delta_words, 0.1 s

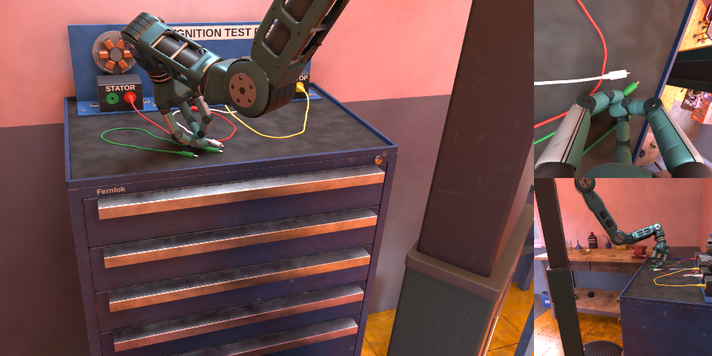R -110 437 977, 48 87 -13, 19 -25 -95, 0, tips 0 -8 151, -11 -6 132, -4 2 147. Base. Camera 1418, 2 47 88, 100 -5 0

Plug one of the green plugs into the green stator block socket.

R right 2 up 6 away 1t500511494i502501502m509495494
